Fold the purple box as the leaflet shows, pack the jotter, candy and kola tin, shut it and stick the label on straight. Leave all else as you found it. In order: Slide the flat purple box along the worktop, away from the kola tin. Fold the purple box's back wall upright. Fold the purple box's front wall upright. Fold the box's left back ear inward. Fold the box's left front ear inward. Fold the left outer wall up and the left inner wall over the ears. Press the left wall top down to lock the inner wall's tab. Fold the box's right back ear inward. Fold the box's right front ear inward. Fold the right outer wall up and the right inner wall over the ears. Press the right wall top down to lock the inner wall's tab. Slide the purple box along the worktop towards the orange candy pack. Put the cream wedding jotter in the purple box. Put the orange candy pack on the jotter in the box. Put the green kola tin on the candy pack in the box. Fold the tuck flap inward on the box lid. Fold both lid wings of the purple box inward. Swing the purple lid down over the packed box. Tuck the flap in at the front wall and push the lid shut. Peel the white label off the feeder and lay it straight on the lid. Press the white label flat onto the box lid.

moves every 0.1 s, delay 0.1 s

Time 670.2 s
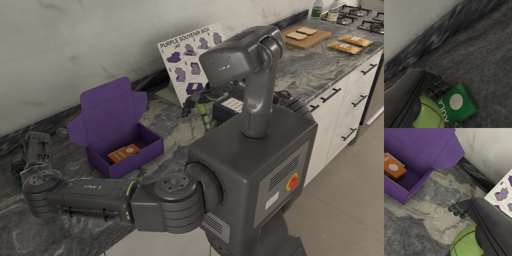C534 R503676520500600500431499572096t515488623i521606624m504606625r488607622l472604602e582666526 L365708478500600500584500445050t515487625i521422625m504422625r488421622l472425609e417645395

L501485500t500481497
L504477498
L509473497
L515469497
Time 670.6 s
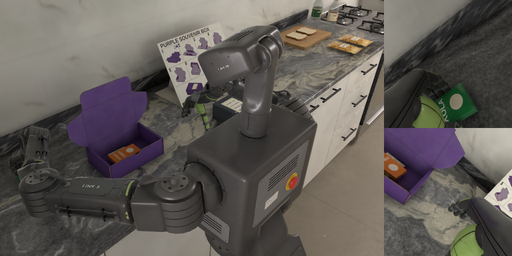C534 R503676520500600500431500572096t515488623i521606624m504606625r488607622l472604602e582666526 L366702478500600500584500445050t515487625i521422626m504421625r488421622l472425609e416643394

L517469497e497485491
L512479498e498487496
L505492498e499495501
Lt499482497r500503499
